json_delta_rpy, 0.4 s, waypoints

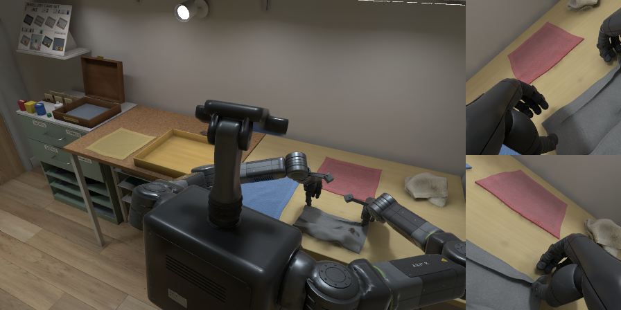R 640 -203 770, 12 12 -99, 98 13 13, 20, tips 16 30 124, 21 64 125, 4 66 125, -12 62 122, -28 64 109. L 584 -20 828, -1 -10 -99, -100 6 0, 40, tips 15 -19 124, 21 -74 125, 4 -74 125, -13 -75 122, -27 -76 110. Base. Camera -337 -272 1602, 71 46 -54, 54 -84 -1

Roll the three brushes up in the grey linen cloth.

{"right": {"position": {"x": 1.9, "y": 0.3, "z": 0.1}, "rotation": {"roll": 0.1, "pitch": 0.0, "yaw": 0.0}, "grip": 0.18, "thumb": {"thumb_x": -1.0, "thumb_y": 0.1, "thumb_z": -0.3}, "index": {"index_x": 0.0, "index_y": -0.9, "index_z": 0.2}, "middle": {"middle_x": 0.0, "middle_y": -2.6, "middle_z": -0.4}, "ring": {"ring_x": -0.2, "ring_y": 1.9, "ring_z": 0.0}, "little": {"little_x": 0.0, "little_y": 1.1, "little_z": 0.2}}, "left": {"position": {"x": 0.0, "y": -0.1, "z": 0.0}, "rotation": {"roll": -0.1, "pitch": 0.0, "yaw": 0.0}, "thumb": {"thumb_x": 0.1, "thumb_y": 0.0, "thumb_z": 0.0}, "middle": {"middle_x": 0.0, "middle_y": -0.1, "middle_z": 0.0}, "ring": {"ring_x": 0.0, "ring_y": 0.1, "ring_z": 0.2}, "little": {"little_x": 0.1, "little_y": -0.2, "little_z": 0.0}}}
